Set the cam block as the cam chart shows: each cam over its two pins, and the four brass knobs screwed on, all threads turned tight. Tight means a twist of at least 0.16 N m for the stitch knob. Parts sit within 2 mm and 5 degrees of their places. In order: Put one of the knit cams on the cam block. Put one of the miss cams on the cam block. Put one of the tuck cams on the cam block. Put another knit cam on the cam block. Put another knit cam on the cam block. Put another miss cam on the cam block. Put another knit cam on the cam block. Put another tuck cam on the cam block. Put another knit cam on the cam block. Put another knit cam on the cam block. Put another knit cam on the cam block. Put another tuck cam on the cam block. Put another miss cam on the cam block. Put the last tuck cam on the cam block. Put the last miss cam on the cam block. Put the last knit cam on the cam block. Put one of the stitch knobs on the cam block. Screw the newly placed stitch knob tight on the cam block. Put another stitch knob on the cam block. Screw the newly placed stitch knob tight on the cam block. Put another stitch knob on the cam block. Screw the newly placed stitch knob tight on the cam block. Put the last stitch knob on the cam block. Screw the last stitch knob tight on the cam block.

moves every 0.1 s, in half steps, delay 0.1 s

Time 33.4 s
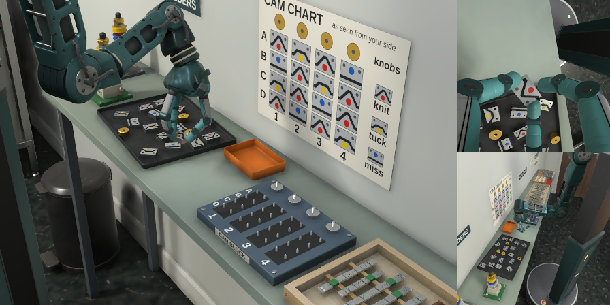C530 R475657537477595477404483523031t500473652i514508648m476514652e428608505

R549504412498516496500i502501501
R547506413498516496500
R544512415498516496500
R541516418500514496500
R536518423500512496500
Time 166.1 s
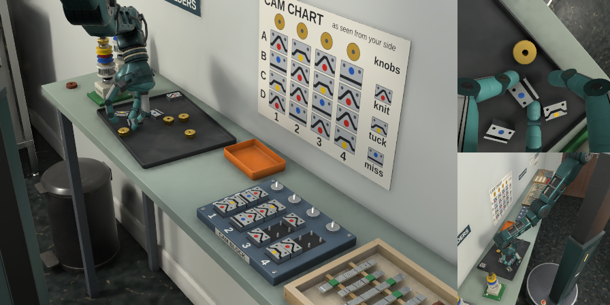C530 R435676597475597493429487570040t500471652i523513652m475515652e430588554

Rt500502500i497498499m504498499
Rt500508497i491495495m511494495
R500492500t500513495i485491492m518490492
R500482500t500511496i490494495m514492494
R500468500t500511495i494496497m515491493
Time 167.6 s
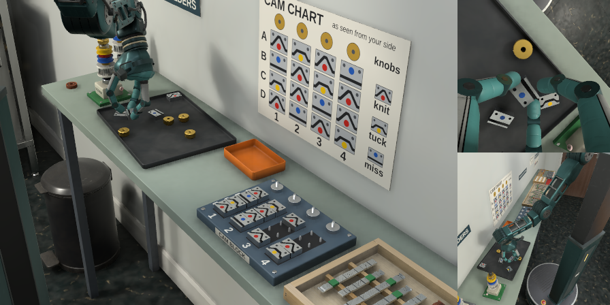C530 R436668596475596492428486568029t500472652i512507648m477513652e429592550

R529482491503480505500
R537478485501478506500
R544476477501476506500
R550476470501476506500
R556478460500478504500
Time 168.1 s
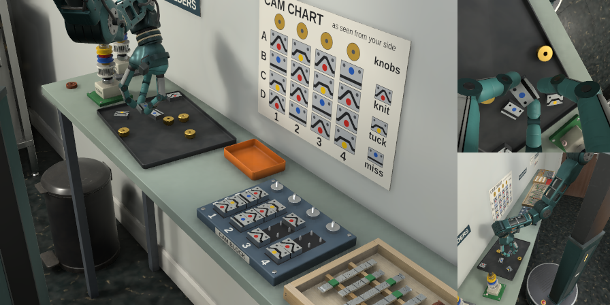C530 R448662590471595487415481550029t500472652i512507648m477514652e433596543

R563480450500482504500
R565482442499486503500
R567486432497490504500
R569488422497492504500
R572490414497496504500
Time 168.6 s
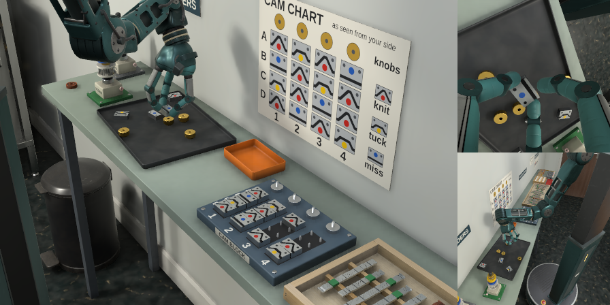C530 R464658575469594484412478541029t500472652i512507648m477514652e438601531

R574492409497498504500
R571494404497500504500
R570496400496502502500
R570496396498504501500
R568498392499504498500
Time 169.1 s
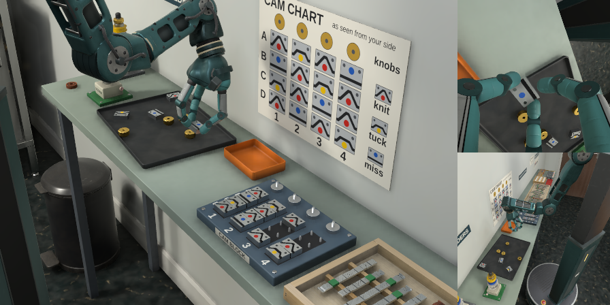C530 R483656548466592483413476542029t500472652i512507648m477514652e441604519

R565500389499504498500
R563502390501504497500
R561504391500504496500
R557504393499504494500m510493496
R552506395500502491500m510493496
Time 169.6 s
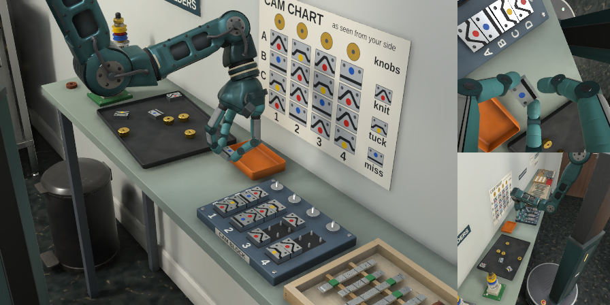C530 R499657519467593485414477546029t500472652i512507648m477514652e443605509

R548510397500500491500m510493496
R544512401500500491500m510493496
R540514408500500491500m510493496
R535518415500498491500m510493496
R532520423498498492500m510492496
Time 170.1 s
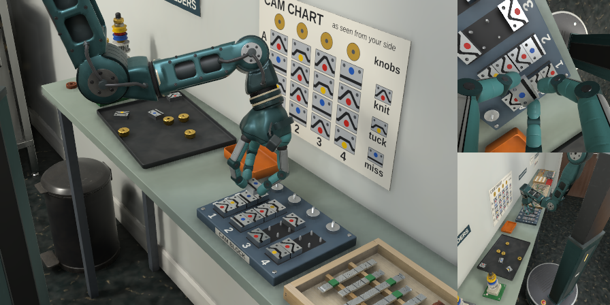C530 R511661491474596486413484546030t500472652i512507648m476514652e445605502

R525522432499498494500m510492496
R521524441499498494500m510492495
R515522453501496493500m510492495
R510518464m510493495
R505514478m510493496
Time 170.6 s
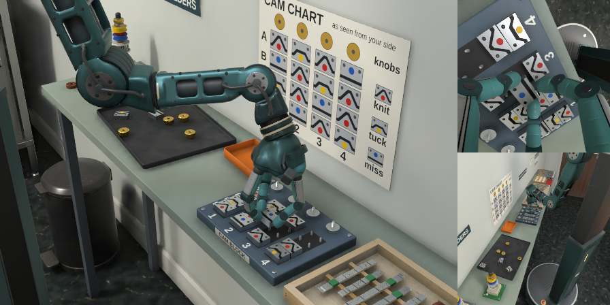C530 R516667478479597486411487544029t500472652i512507648m477513652e446605498

R505506491499500498500m510493496
R502500499499500498500m510492496
Rm510492496
Rm510492496
R498504501m510492496
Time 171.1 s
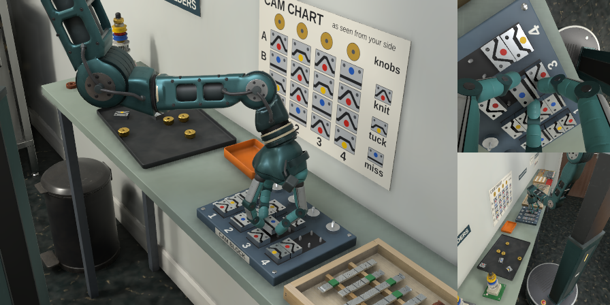C530 R516667477480597485411488544030t500472652i512507648m476514652e447605498

R498510501m510492496
R498514501m510492496
R500514500m509492495
R500514500t500508497m509492495
R500512500i501501500m509493496
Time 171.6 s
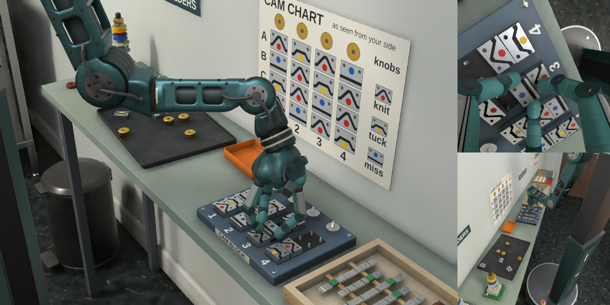C530 R516671477480597485411488544029t500472652i512507648m477514652e447605498

R500508500m509492496
Rt500509497i500500499m510492496
Rt500510496i498499499m511491495
Rt500511496m512491494
Ri498499499m512490494
Rt500505498m506495498
R498500501t500499500i501501500m500500501
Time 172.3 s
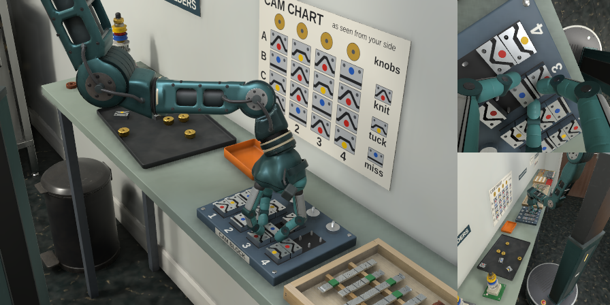C530 R516672477480597485411488544029t500472652i511506646m477514652e447605498

Ri502501501m499501500
Rt500499500i503502501m498501500
R500500500t500499500i503502501m498501500
R500498500t500498500i504502501m497502500
Rt500494500i511506503m493504500
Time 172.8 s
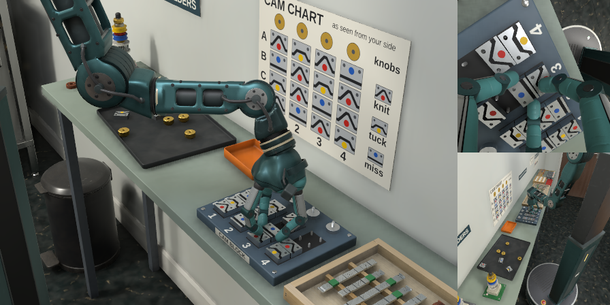C530 R516671477480597485411488544034t500469652i514508647m475514652e447605498

Rt500493500i513507503m492505500
Rt500497501i512507504m492505501
Rt500499501i508505503m491505502
R501500502m491505502
R501498502t500499500i501501501m496502502
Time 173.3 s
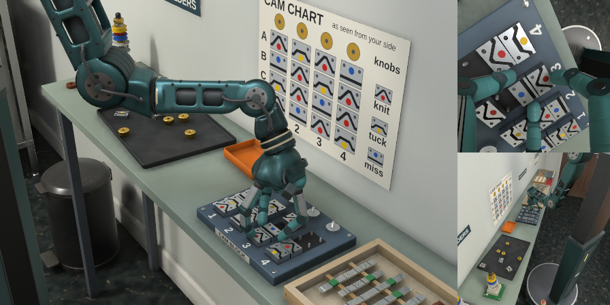C530 R516671477480597485411488544050t500466652i529517652m472516651e447605498

R499496503t500502500i497498500m500500501
R498488501i497498499m501499500
R498478501
R499472507500498500500t500502500i498499500m502499500
R495474518499498503500t500501500i501501501m500500501
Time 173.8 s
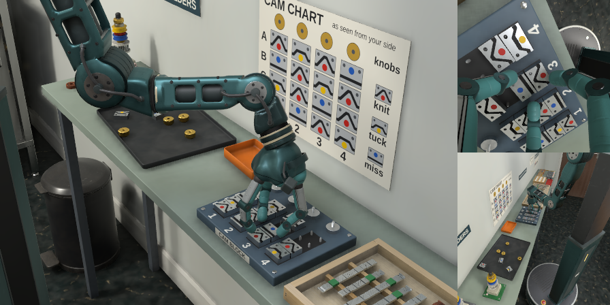C530 R516667477480597485411488543045t500468652i526515652m473516652e446605498

R489478532498498505500t500500501
R483482544497498508500t500499500
R480484556497498508500
R474488566498500510500
R469490575499500512500
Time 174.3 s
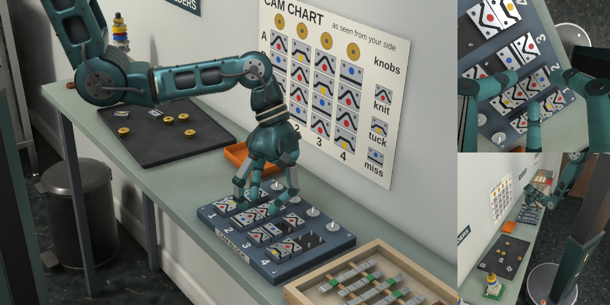C530 R510662492473595483411482542047t500468652i527516653m473516653e444605502

R465492581499500512500
R460494588498500510500
R455496595498500510500
R451498601497500508500
R448500605496502506500
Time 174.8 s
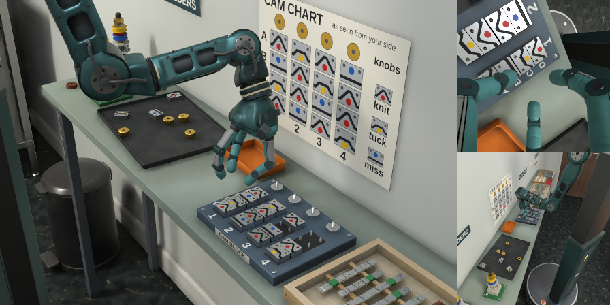C530 R498661517466592480413477543047t500468652i527516653m473516653e443605508

R444500606
R441500608498502501500
R436500608
R433500610498500496500
R433500610501502493500
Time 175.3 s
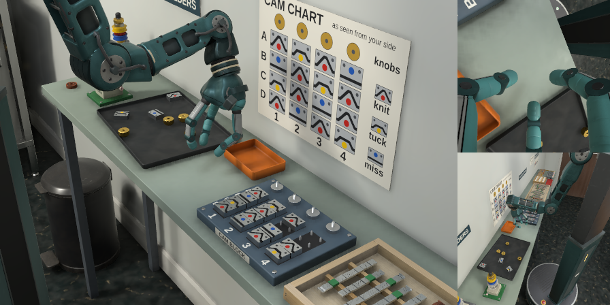C530 R481661546467592477412480544047t500468652i527516653m473516653e440605517

R430502609504502489500
R428502605506502488500
R428504603507502486500
R427504602510504484500
R427504597514504482500
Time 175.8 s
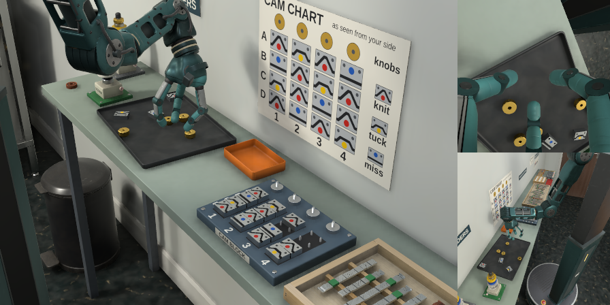C530 R464661571479596482411489545047t500468652i527516653m473516653e435602529

R429504592516504483500
R430504585517504485500
R432506579519504484500
R435508573522506485500
R441510566523506487500
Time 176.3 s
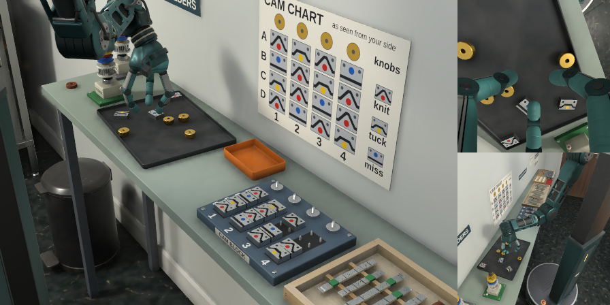C530 R446663594494600498412496547047t500468652i527516653m473516653e427599538

R444512560522506490500
R449514551521506492500
R455516544522506496500
R462520536520506499500
R467520529518506500500
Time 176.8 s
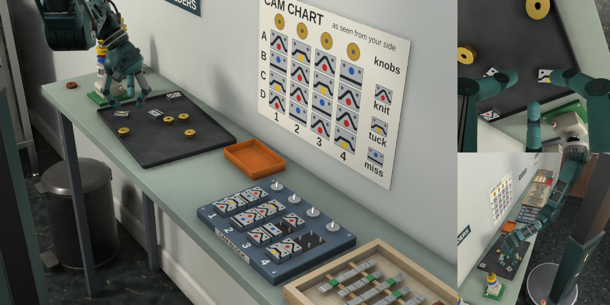C530 R433667608501599517414492551047t500468652i527516653m473516653e421597542

R475516521515506499500
R481514516512504501500
R486510509507502501500
R495504503503502501500
hold
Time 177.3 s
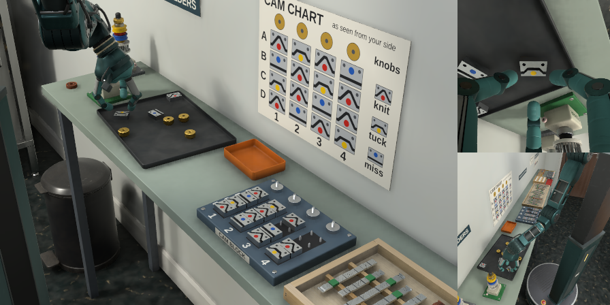C530 R428671612502597526416487553047t500468652i527516653m473516653e419596543

hold
R500500500
R500508500
R501520502500498500500
R501526502
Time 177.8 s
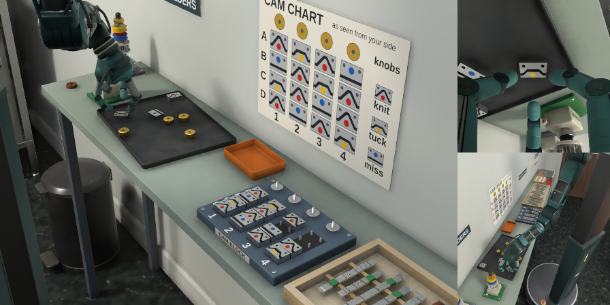C530 R429673612501597526416487553047t500468652i527516653m473516653e419596544

R500522500
R500514500
hold
hold
Rt500502500i497499500m503499500
R500502500t500505500i496497500m504497500
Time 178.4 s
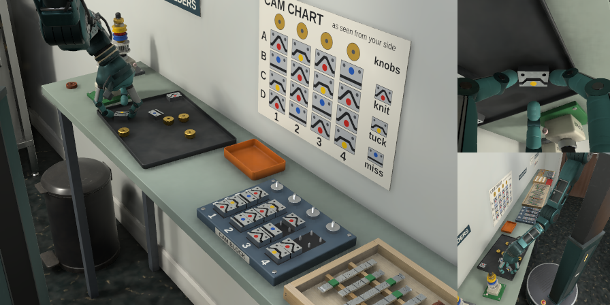C530 R429676612501597526416487553046t500468652i527516653m473516653e419595545

hold
Rt500501500i499499500m501500500
Rt500505498i492495497m507496497
Rt500510496i485491494m513492494
R502492499t500514495i481489491m517490492
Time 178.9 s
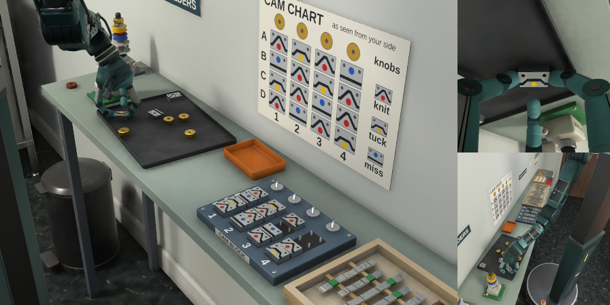C530 R429676612501597526416487553032t500472652i523513652m484509649e419595545

R500482500t500513495m512493494
R500468500t500510497i488493495m501499500
R499462498t500505498i494497498m492505504
R499474498m491505505
Rt500506498
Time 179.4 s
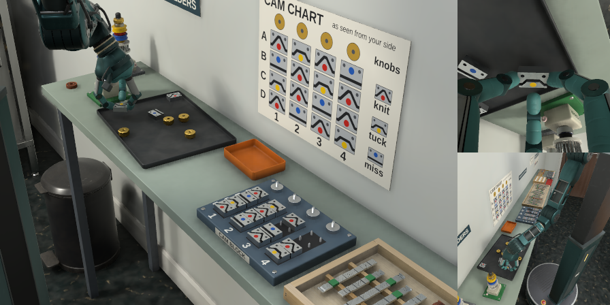C530 R429669612501597526416487553032t500471652i523513652m486508649e419597542

Rt500508498i492495497m499500501
Rt500509497i490494496m503498498
R503498501501502502500t500511496i488492495m505497497
R511490499502506504500
R518484496501512506500t500509497i489493495m502499499
